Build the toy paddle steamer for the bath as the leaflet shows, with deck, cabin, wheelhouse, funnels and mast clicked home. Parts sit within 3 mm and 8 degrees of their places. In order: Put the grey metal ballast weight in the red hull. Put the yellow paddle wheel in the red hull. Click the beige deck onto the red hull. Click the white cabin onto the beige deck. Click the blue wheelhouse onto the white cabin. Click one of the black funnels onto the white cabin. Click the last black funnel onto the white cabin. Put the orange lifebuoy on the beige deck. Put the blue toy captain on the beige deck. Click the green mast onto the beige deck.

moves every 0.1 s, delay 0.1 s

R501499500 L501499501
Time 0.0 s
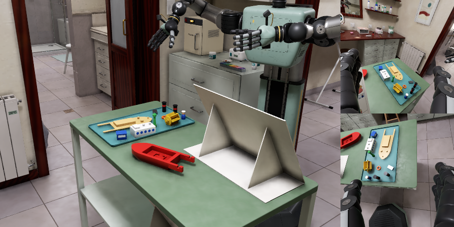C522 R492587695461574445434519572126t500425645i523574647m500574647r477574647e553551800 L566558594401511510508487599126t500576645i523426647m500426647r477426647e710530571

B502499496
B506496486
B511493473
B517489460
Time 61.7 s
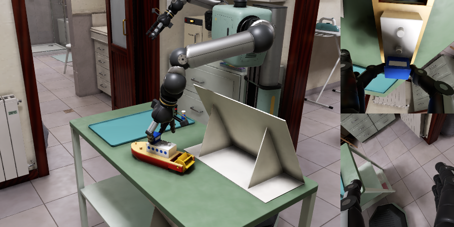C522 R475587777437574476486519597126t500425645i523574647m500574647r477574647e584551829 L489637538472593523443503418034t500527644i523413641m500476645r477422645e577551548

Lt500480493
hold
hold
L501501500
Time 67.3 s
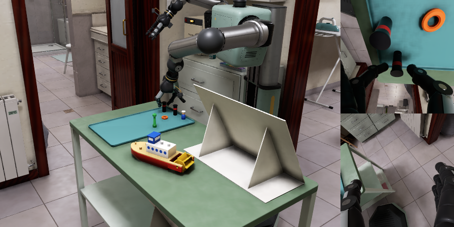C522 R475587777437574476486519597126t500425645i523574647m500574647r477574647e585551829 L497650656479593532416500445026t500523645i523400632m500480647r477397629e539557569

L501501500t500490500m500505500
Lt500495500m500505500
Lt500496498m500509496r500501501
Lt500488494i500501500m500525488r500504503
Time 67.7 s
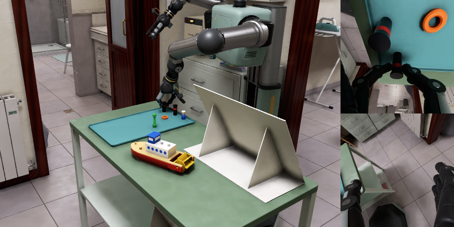C522 R475587777437574476486519597126t500425645i523574647m500574647r477574647e585551829 L497650656479593532416500445015t500517645i523400632m500484647r477397629e539558569

Lt500479489i500504503m500535479r500506505
Li500506505m500532482r500506505
Lt500478489i500505504m500533481r500506505
L501498499t500477489i500503502m500535479r500506505
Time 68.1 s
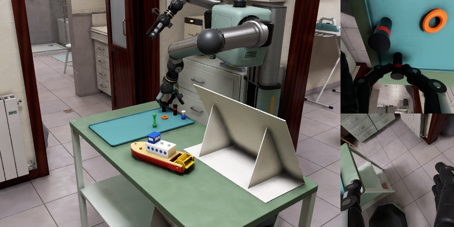C522 R475587777437574476486519597126t500425645i523574647m500574647r477574647e585551829 L497650656479593532416500445012t500516644i523408638m500486646r477404635e539558569

L501490497i500503502m500536479r500507505e501490500
L500481494r500507505
L497475485500499500500i500503502r500504503
L495473475500498500500r500504502
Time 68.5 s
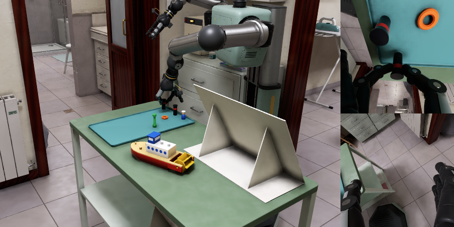C522 R475587777437574476486520597126t500425645i523574647m500574647r477574647e585551829 L496644653479593531417500445012t500516644i523411640m500486646r477411640e542552567

L493473464500498500500r500501501
L492475457499498500500
L492478454499498500500m500535479r500502501
L493480453498498500500t500478489r500501500e528489484
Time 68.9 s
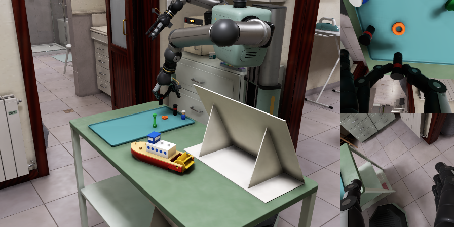C522 R475587777437574476486519597126t500425645i523574647m500574647r477574647e585551829 L492633636478593530418499442012t500516644i523413641m500487646r477412641e554547558

L493482451498498501500e527490487
L493483451498499501500r500502501
L494486451498499501500r500505502
L495487449498498501500
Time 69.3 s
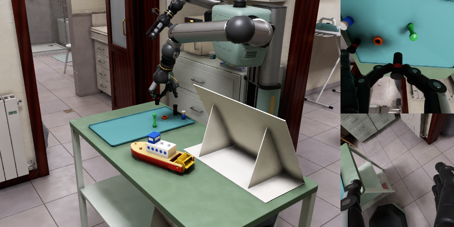C522 R475587777437574476486519597126t500425645i523574647m500574647r477574647e585551829 L489626615476593527419497441012t500516644i523413641m500487646r477415642e566544553

L496488449498497500500
L497489450499496500500r500504502
L498489449500494500500e520496494
L500490448500493500500
